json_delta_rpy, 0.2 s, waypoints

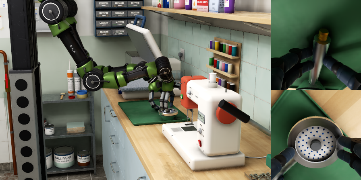R 635 -207 71, 0 -1 -100, -51 -86 0, 67, tips 0 -42 143, 12 43 146, -12 41 144. L 606 -56 29, 8 -42 -90, 98 19 -1, 13, tips 0 20 145, 12 -12 147, -12 -9 146. Base. Camera 347 -2096 621, 6 97 -23, 100 -7 -1

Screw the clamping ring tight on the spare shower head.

{"right": {"position": {"x": 1.2, "y": 0.5, "z": 1.2}, "rotation": {"roll": 0.1, "pitch": 0.0, "yaw": 24.5}, "grip": 0.47, "thumb": {"thumb_x": 0.0, "thumb_y": 1.0, "thumb_z": 0.0}, "index": {"index_x": 0.0, "index_y": -2.0, "index_z": 0.0}, "middle": {"middle_x": 0.0, "middle_y": -1.0, "middle_z": 0.0}}, "left": {"position": {"x": 0.2, "y": 0.2, "z": -0.4}, "rotation": {"roll": 0.1, "pitch": 0.0, "yaw": 0.0}, "grip": 0.00, "thumb": {"thumb_x": 0.0, "thumb_y": -16.6, "thumb_z": -6.2}, "index": {"index_x": 0.0, "index_y": 14.6, "index_z": -5.7}, "middle": {"middle_x": 0.0, "middle_y": 12.0, "middle_z": -5.1}}}
